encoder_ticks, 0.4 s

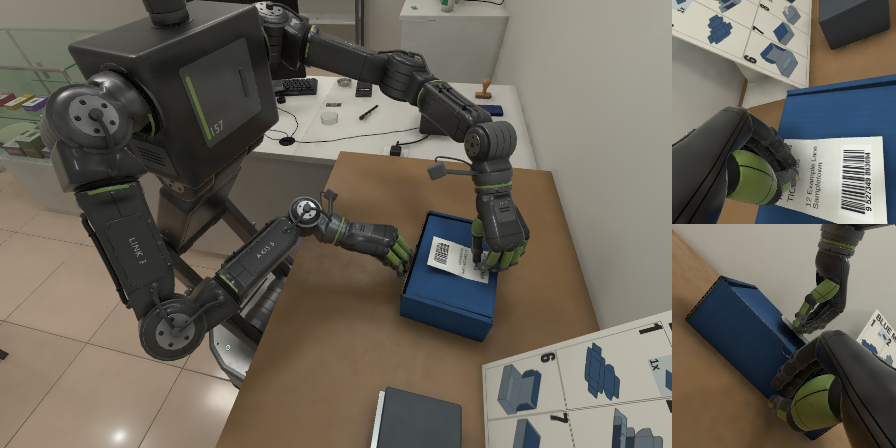R joints 32 26 -76 114 -27 -69 67, 456 -1 38, 54 5 -84, 80 29 53, 4, tips 15 37 124, 21 57 125, 4 56 125, -13 57 121, -28 60 109. L joints 71 21 -75 67 76 -55 -6, 604 35 88, -3 -1 -100, -66 75 1, 0, tips 17 -41 123, 20 -53 124, 4 -53 123, -12 -58 122, -28 -60 109. Torso joints 423. Base. Camera 570 -425 609, -36 59 -72, 88 47 -6
2413,2340,1189,3343,1738,1263,2814,4,15,37,124,21,57,125,4,56,125,-13,57,121,-28,60,109,2856,2285,1199,2809,2912,1427,1979,0,17,-41,123,20,-53,124,4,-53,123,-12,-58,122,-28,-60,109,423,0,0,2048

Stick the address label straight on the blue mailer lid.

2415,2340,1190,3342,1742,1264,2814,5,15,37,124,21,56,125,3,58,125,-13,58,121,-28,60,109,2834,2323,1185,2900,2870,1427,2047,3,15,-39,124,21,-56,125,4,-56,125,-12,-58,122,-28,-60,109,423,0,0,2048
